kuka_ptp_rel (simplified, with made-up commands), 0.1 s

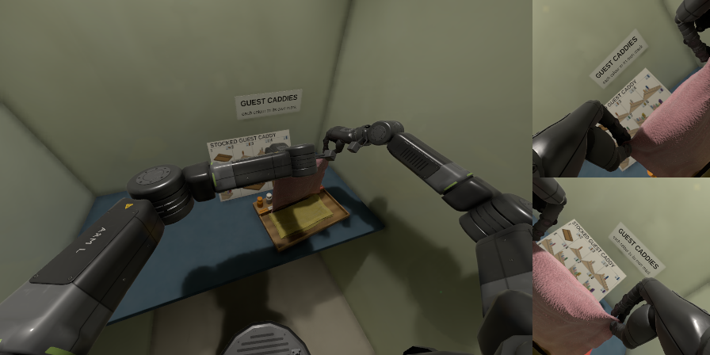R joints 67 53 -59 77 85 -42 -18, 639 -311 288, 33 13 -94, 80 49 35, 2, tips 17 28 124, 24 46 124, 7 45 124, -10 42 56, -22 42 51. L joints 81 -6 -86 75 23 -94 85, 564 -105 285, 33 12 -94, -93 -14 -34, 0, tips 16 -29 123, 22 -44 124, 6 -42 123, -10 -43 56, -22 -42 51. Torso joints 390. Base. Head -6 43. Camera 76 -12 688, 73 -7 -68, -10 -99 0

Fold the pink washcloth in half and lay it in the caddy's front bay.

R: PTP_REL {A1 -1.07, A2 1.22, A3 0.03, A4 1.47, A5 0.35, A6 0.06, A7 -0.33}
R: GRIP(0.0)
L: PTP_REL {A1 -0.83, A2 -0.42, A3 -0.27, A4 0.79, A5 -0.25, A6 -1.00, A7 0.69}
